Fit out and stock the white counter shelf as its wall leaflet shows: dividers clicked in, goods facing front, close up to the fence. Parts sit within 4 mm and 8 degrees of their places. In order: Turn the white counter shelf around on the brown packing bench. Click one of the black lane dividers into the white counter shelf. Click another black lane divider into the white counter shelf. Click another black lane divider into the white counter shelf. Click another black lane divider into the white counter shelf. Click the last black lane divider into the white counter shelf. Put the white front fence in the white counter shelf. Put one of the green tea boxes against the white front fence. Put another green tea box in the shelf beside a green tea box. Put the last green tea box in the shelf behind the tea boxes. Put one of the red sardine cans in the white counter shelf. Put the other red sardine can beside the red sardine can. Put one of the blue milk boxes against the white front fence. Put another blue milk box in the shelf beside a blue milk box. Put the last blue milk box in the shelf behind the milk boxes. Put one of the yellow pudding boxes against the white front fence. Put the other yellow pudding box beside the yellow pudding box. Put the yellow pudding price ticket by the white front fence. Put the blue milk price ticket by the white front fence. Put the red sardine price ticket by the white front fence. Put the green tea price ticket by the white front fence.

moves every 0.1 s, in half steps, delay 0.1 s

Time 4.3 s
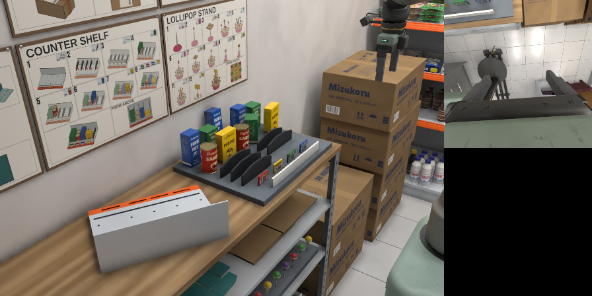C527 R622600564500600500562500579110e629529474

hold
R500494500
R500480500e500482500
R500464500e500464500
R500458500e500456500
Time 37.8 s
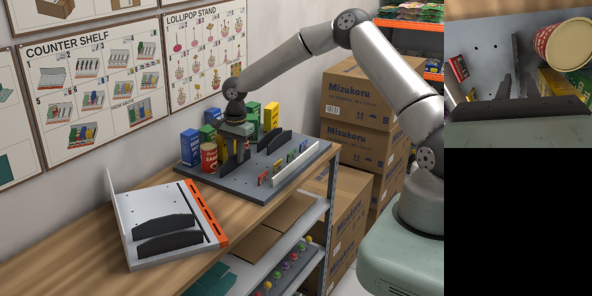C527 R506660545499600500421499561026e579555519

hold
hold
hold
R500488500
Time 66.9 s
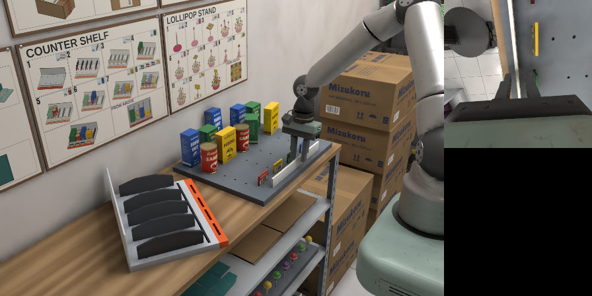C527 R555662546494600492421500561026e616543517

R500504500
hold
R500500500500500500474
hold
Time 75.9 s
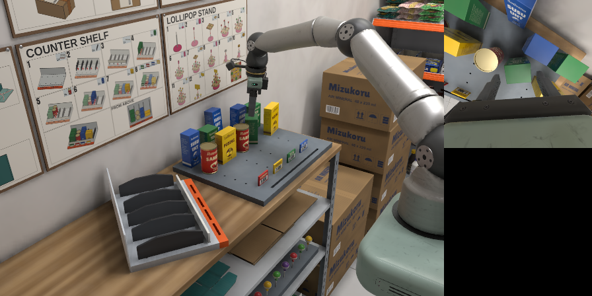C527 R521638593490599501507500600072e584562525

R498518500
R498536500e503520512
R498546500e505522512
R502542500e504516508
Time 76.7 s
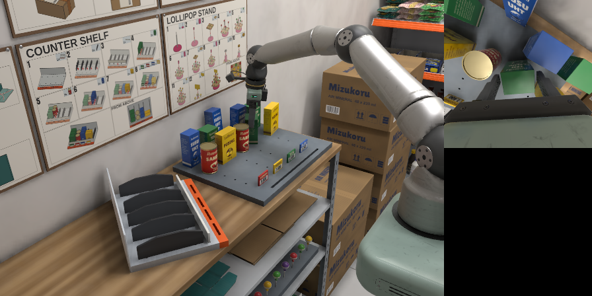C527 R521649593490599501507500600072e585566527

hold
R500500500500498500478
hold
hold
hold
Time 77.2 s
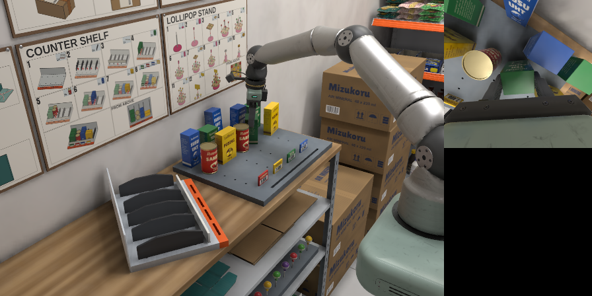C527 R521649593490599501506499600057e585567527

R500496500
R500474500
R500446500
R500418500
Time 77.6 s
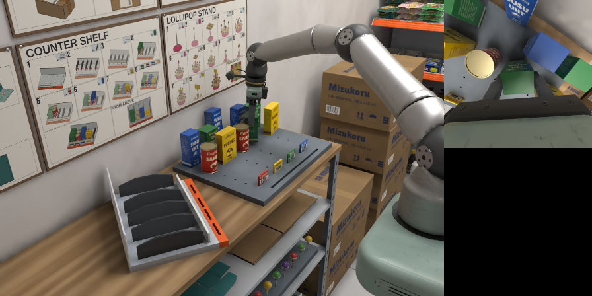C527 R521647593490599501506500600056e585566527

R500400500
R500394498
R498394496
R493408482
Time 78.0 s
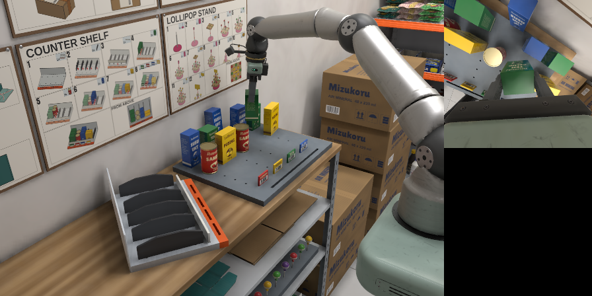C527 R521623593490599501506499600056e584559523

R486428461498498500500
R477460435498494500500
R470490414500492500500
R467506402500492500500
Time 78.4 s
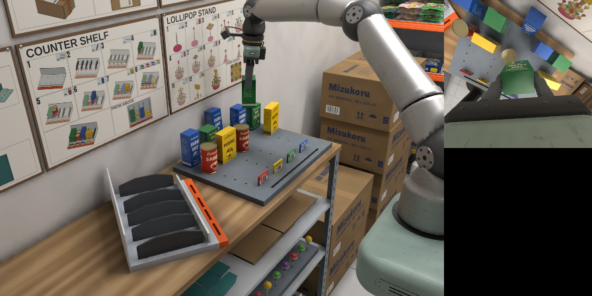C527 R518611585490599500504500600056e584550517

R465512398500490500500e512452465
R463516400500490500500
R465514400498490500500
R463512398498490500500
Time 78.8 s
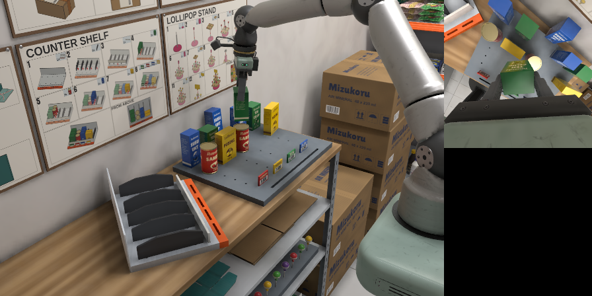C527 R509614560490599500496499600056e587539508

R463514398500492500500
R465514398500492500500
R465514400500490500500
R465514400498490500500
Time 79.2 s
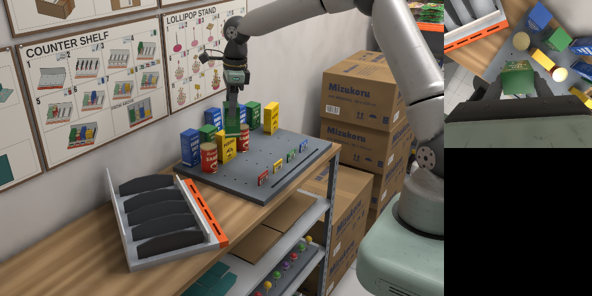C527 R501617537490599500489499599056e585532500

R465514400498492500500
R465514400500492500500e481492477
R463514400500490500500
R463514400500490500500
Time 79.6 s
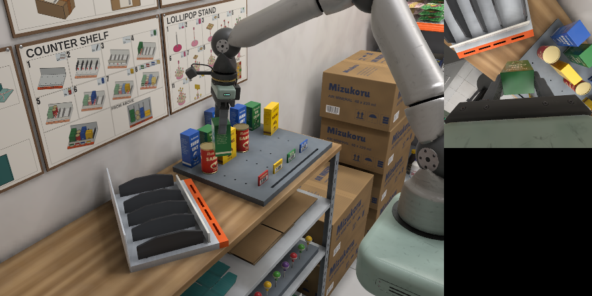C527 R494620515490599499482500598056e581529494

R465514398500492500500
R465514398500492500500
R465514400498490500500
R463514400498490500500
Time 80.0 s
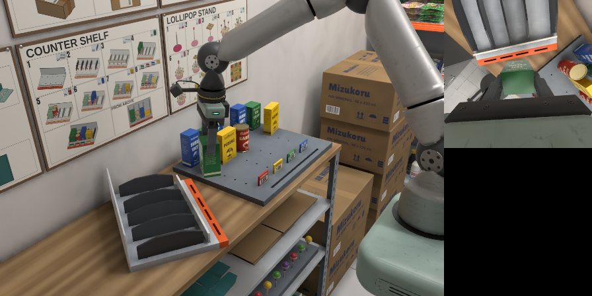C527 R486623492490599498476500597056e575528487

R465514400500492500500
R465516400500492500500
R467518404500492500500
R474522427500492500500e465516486
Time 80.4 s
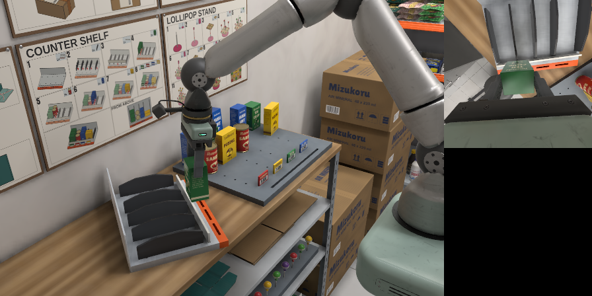C527 R478627470491600497469500595056e566529481

R484524453500494500500
R493516480
R496504492500498502500
hold
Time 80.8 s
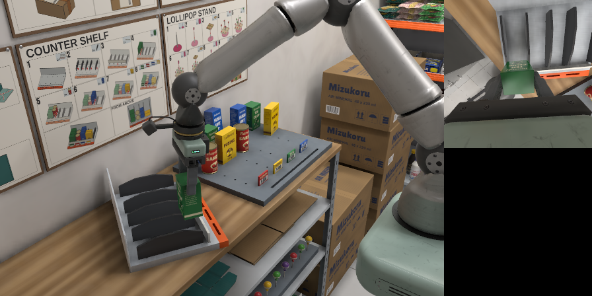C527 R475631461491600497466500594056e560532478

hold
R502520500
R502538500
R502548500
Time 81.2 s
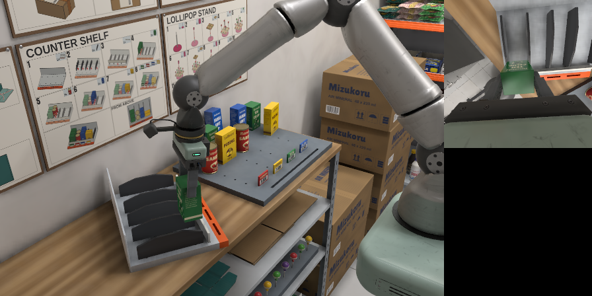C527 R475634461490599497465500594056e560532479

R502548500
R502544498
R504540500
R504534502
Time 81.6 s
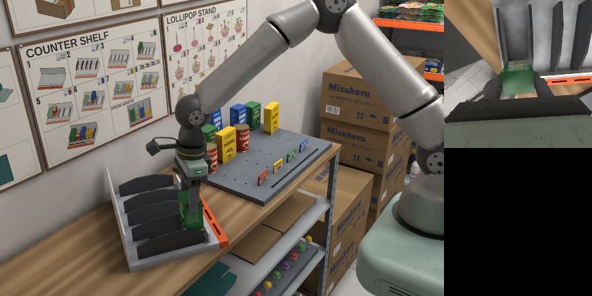C527 R475644461490599497465499594056e556536479

R502526500
R502514500
hold
hold
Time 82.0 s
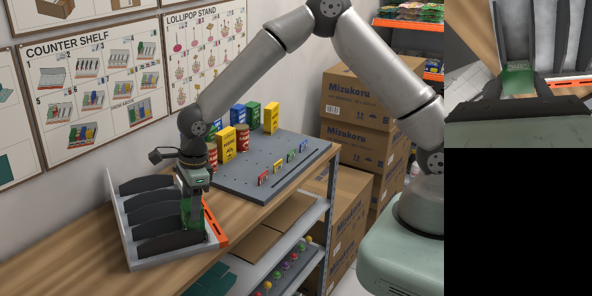C527 R476649461490599497465499594056e554538480

hold
R500500500500500500515
hold
hold
hold
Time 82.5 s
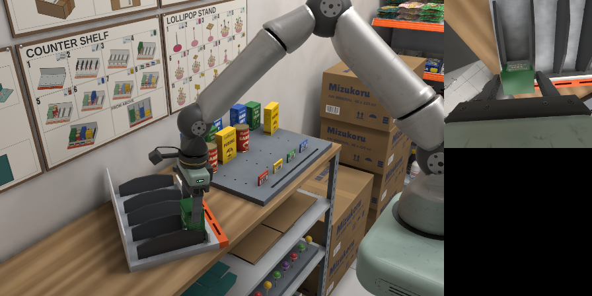C527 R476649461490599497465499594071e554538480

R500488500
R500466500
R500444502500502500500
R500430504498506502500
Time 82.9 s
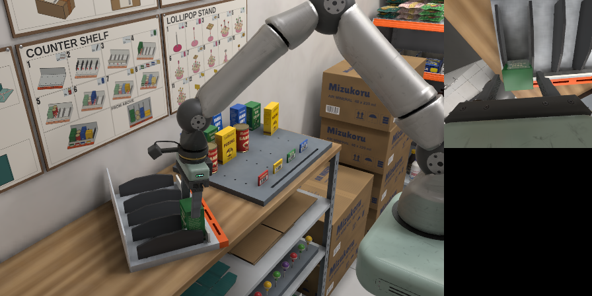C527 R476644461490599497465499594071e555536480

R505426518498510504500
R512434543498514504500
R520452569498518506506e551476519
R525476591498518506500
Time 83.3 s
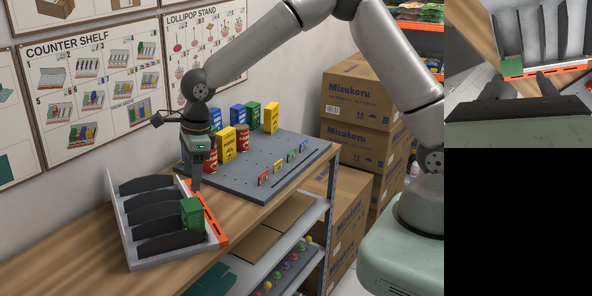C527 R478629468487599497474500597073e564530479

R529492602500516506500
R529498602500516506500
R529496602500516506500
R531496604500516506500
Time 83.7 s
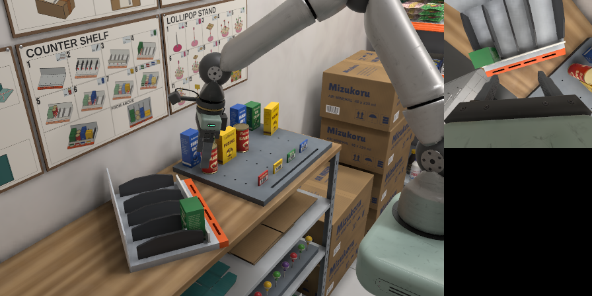C527 R484626490481598498487500599077e574527485

R529498604500516506500
R529498604500516506500
R531498604500516506500
R531496602500516506500e532510536
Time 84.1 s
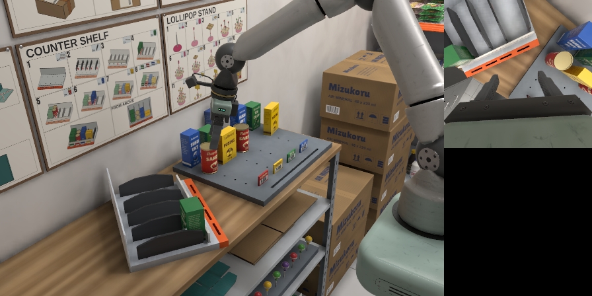C527 R490626513477597500499500600077e581527491

R529496604502516508500
R531498604502516508500
R531498602502516506500
R529496604502516506500
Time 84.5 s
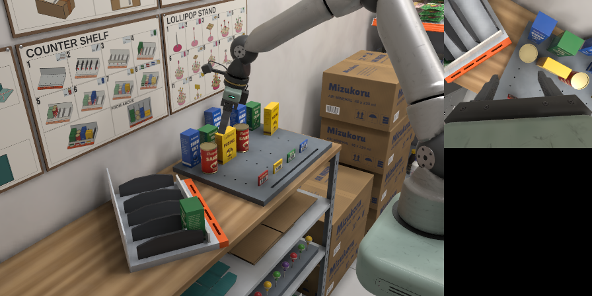C527 R497625536472596503511500599077e587530498

R529498604502516506500
R531496604502516506500
R531496604502516506500
R530498606502516506500
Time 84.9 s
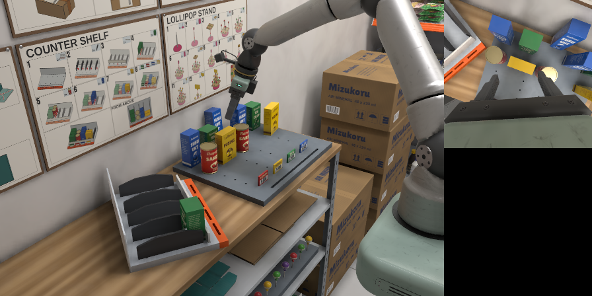C527 R503624556468595507522500598077e591534506

R531498604502516506500
R529496602502516506500e512538539
R531496604504516506500e510542539
R530498606504516506500e504544536
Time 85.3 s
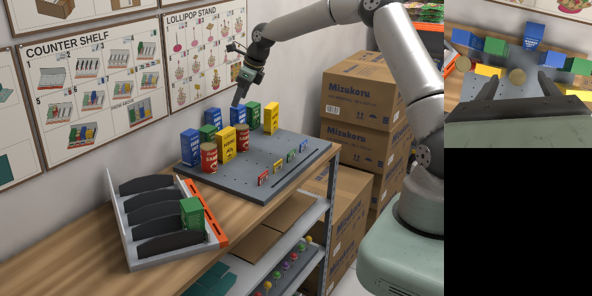C527 R509624579465593512534500594077e593542514

R531496604504516506500e500548536
R531496604504518506500
R531500604504518506500
R529504602504516506500
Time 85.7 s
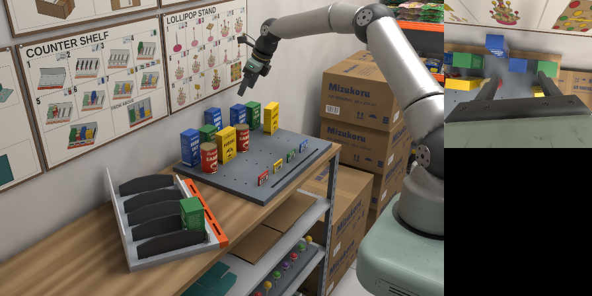C527 R517623605463591519547500588077e593553522

R525524589506516506500
R517552565506518506500
R508562538504516504500
R503556516504512502500
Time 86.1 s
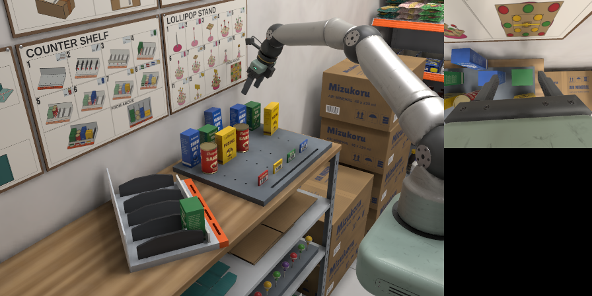C527 R522631623462589526558500582077e590567529

R502538504504508502500
hold
hold
R498500498
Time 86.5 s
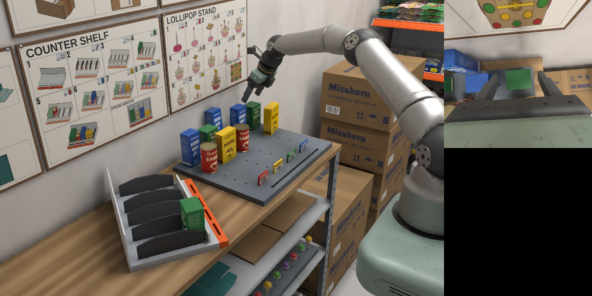C527 R522637624462588530561500579077e591570530

hold
R500512500
R500530502500498502500
R500544502
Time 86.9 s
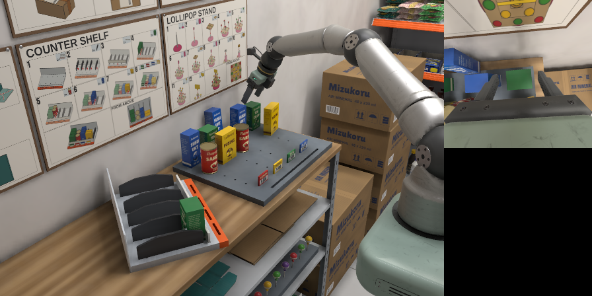C527 R522639624462588530561500579077e591570530

R500548500
R498538500
R500524500
R500508500
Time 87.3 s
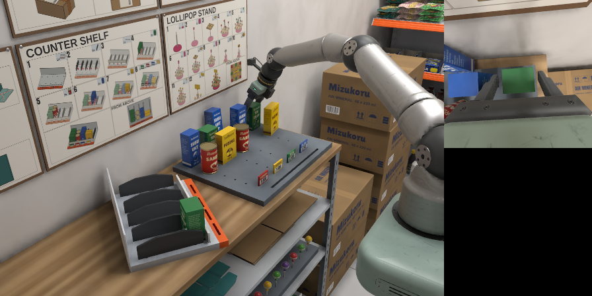C527 R522648624461587529561500579077e591574532

hold
R500500500500500500473
hold
hold
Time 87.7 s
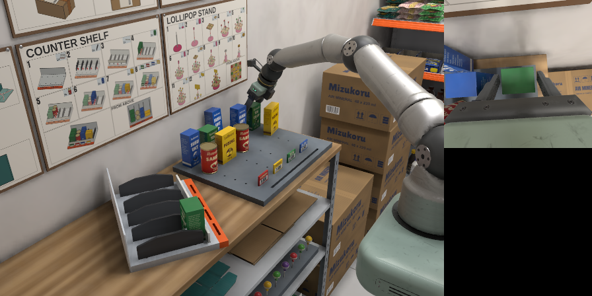C527 R522649624461587529561500579074e591575532

hold
R498496500
R498476500500498500500
R500448498500496500500
R502418498500492500500
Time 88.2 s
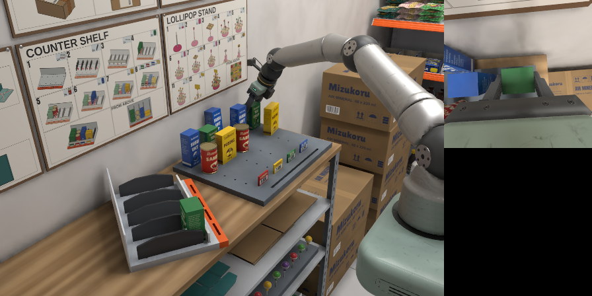C527 R522647624461587529560500580057e591574532

R500400500500488500500
R498394500500486500500
R496396494500486500500
R493406482500486500500
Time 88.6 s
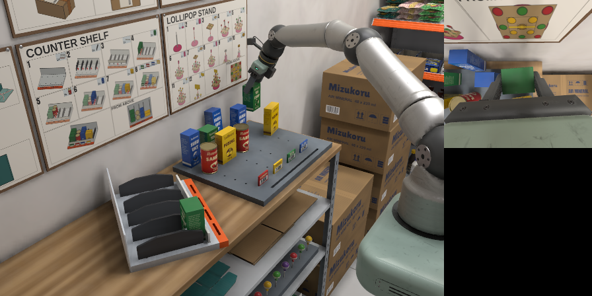C527 R522626624459587526554500584057e591569530

R486420463500484500500
R475452435500484500500e527438475
R467480412500486500500
R463496400500486500500
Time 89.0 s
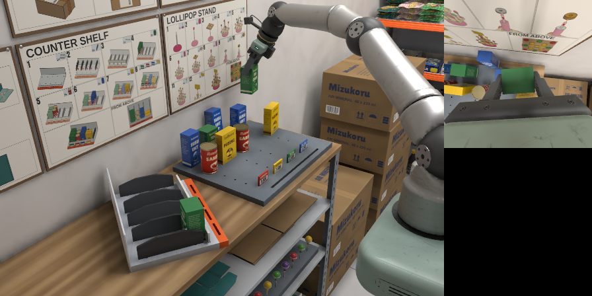C527 R519610615456587521544500590057e592560526

R461502398498486500500
R463504398498486500500
R463504398500486500500
R461504398500486500500
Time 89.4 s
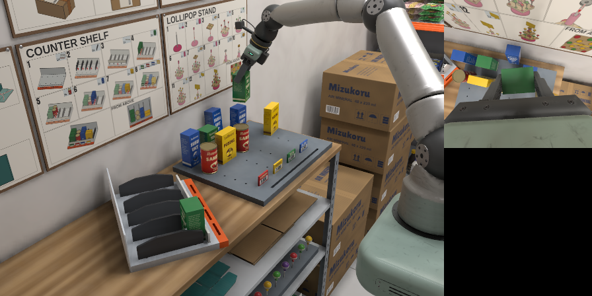C527 R510609593454587517534500594057e598545517

R461504398498486500500
R463504398498486500500
R463504398500486500500e500472470
R461504398500486500500e495474472
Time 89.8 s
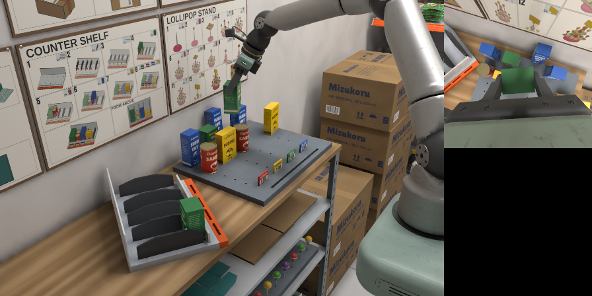C527 R502610570453587512524500597057e598535508

R463504400498486500500e491476472
R463504398498486500500e487478471
R463504398500486500500e486480469
R461504398500486500500e484482471
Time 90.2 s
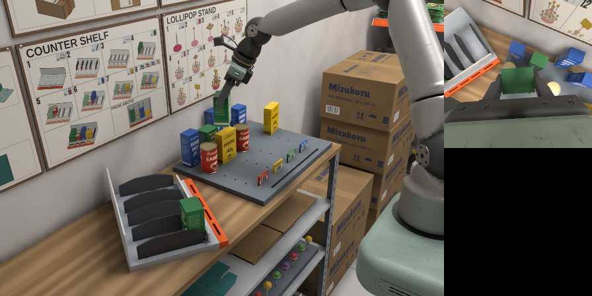C527 R494611547452587506513500599057e596530502

R463504400500486498500e481484473
R463504400500486500500
R463504398500486500500
R463504398500486500500
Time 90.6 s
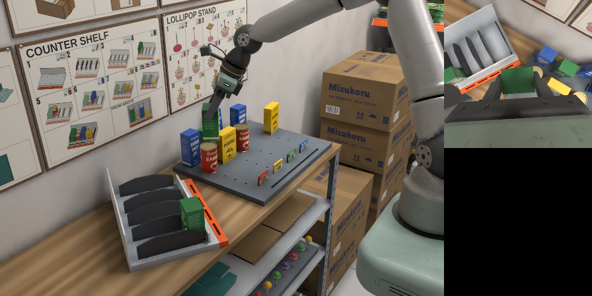C527 R485612525451587502503500600057e592526495

R461504398500488500500
R461504400500488500500
R463504398500486500500
R463504400500486500500
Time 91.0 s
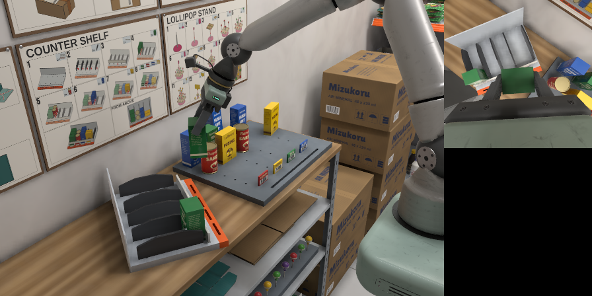C527 R477614502452588497493500600057e586524488

R463504400500486500500
R463504398498486500500
R463504398498486500500
R463508400500486500500
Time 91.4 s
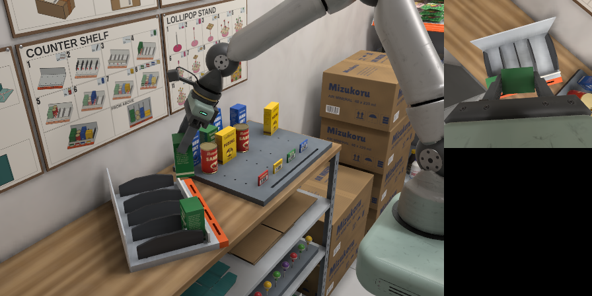C527 R469615479453588491482500598057e578524483

R465518406500486500500
R474542425500486500500
R483564451500486500500
R491562474500488500500
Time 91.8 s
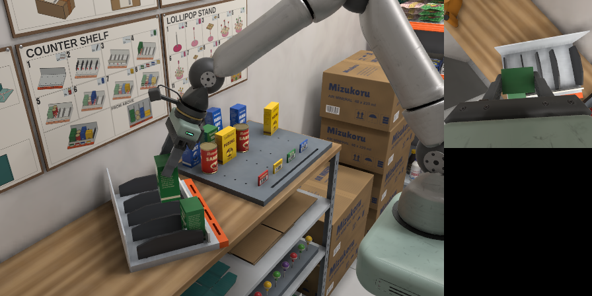C527 R462618461454588487473500596057e568526478

R498548492500492500500
R502526500
hold
hold
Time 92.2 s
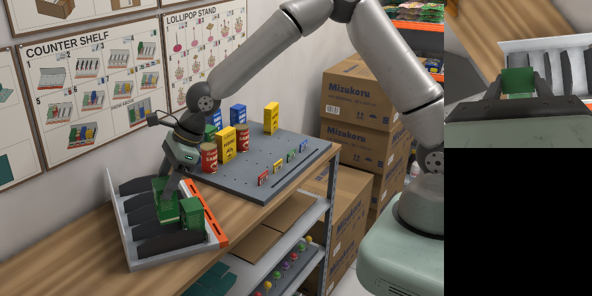C527 R461630456455588484466500594057e563531480

hold
R504518500500500502500
R510538503500500504500
R512548503
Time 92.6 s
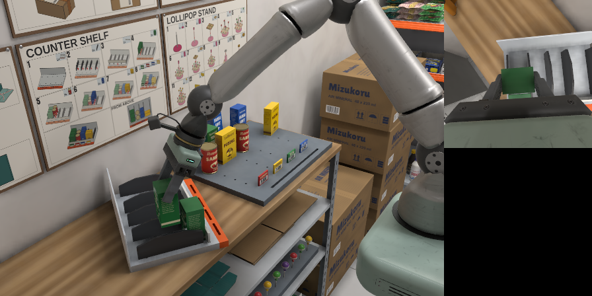C527 R461633456454587484466500594057e562531480

R512548503
R510546503
R508542502
R506534500
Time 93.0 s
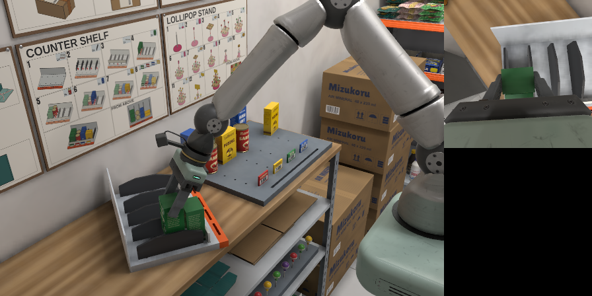C527 R463643457454587484466500594057e559534481

R504528500
R502516500
hold
hold
